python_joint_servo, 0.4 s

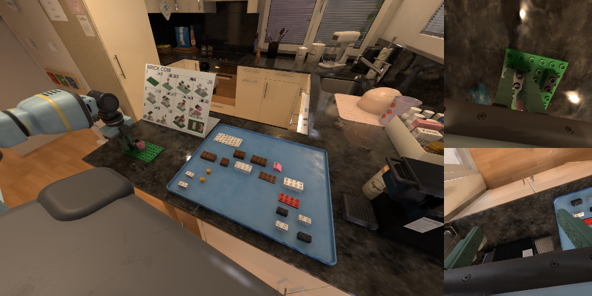R joints 5 118 45 135 128 -89 59, 289 -286 1168, 0 0 -100, 0 100 0, 110. L joints 104 91 -93 85 91 -81 -90, 371 643 943, 0 0 -100, 100 9 0, 14. Torso joints 462. Base. Head 30 43. Camera 151 41 1384, 64 36 -68, 49 -87 0
right.servo_j([0.080, 2.055, 0.786, 2.349, 2.234, -1.555, 1.028])
right.gripper.move(0.110)
left.servo_j([1.813, 1.581, -1.620, 1.490, 1.584, -1.420, -1.575])
left.gripper.move(0.014)
torso.move(0.462)
base.move(0.000, 0.000, 0.000)
head.move(0.518, 0.750)

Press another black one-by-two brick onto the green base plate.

right.servo_j([0.077, 2.058, 0.787, 2.348, 2.235, -1.553, 1.028])
left.servo_j([1.793, 1.575, -1.632, 1.483, 1.588, -1.390, -1.577])
left.gripper.move(0.007)
